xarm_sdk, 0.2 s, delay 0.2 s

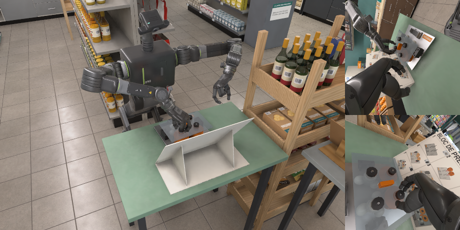R 446 -19 105, -1 -1 -100, 71 70 -1, 35, tips 15 22 125, 24 71 125, 6 72 126, -10 41 62, -22 40 56. L 418 258 172, 48 4 -88, 7 99 9, 45, tips 15 -17 124, 24 -76 125, 6 -77 125, -10 -40 66, -21 -39 59. Base. Camera 1319 -509 992, -70 35 -63, 46 89 -1
right.set_servo_cartesian([445.9, -18.5, 104.9, -179.3, 0.2, 134.7])
right.set_gripper_position(306)
right.move_thumb(15.0, 22.0, 124.8)
right.move_index(23.8, 71.3, 125.2)
right.move_middle(6.1, 71.9, 125.5)
right.move_ring(-9.9, 41.1, 62.5)
right.move_little(-21.9, 40.2, 56.0)
left.set_servo_cartesian([417.9, 257.5, 172.2, 174.4, 28.4, 173.6])
left.set_gripper_position(396)
left.move_thumb(15.0, -17.0, 124.0)
left.move_index(24.1, -76.4, 125.1)
left.move_middle(6.3, -77.2, 125.5)
left.move_ring(-9.8, -40.3, 65.9)
left.move_little(-21.0, -39.2, 59.3)
base.move(0.0, 0.0, 0.0)

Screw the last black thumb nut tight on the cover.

right.set_servo_cartesian([447.2, -17.9, 108.8, -179.9, 0.2, 166.1])
right.set_gripper_position(294)
right.move_thumb(15.0, 23.0, 124.8)
right.move_index(23.8, 72.0, 125.2)
right.move_middle(6.1, 71.7, 125.5)
right.move_ring(-9.8, 41.2, 65.6)
right.move_little(-21.8, 40.1, 58.2)
left.set_servo_cartesian([417.9, 257.7, 172.3, 174.4, 28.4, 173.6])
left.move_thumb(14.9, -17.4, 124.0)
left.move_index(24.2, -75.9, 125.1)
left.move_middle(6.3, -77.2, 125.4)
left.move_ring(-9.9, -40.1, 65.1)
left.move_little(-20.7, -39.2, 59.4)
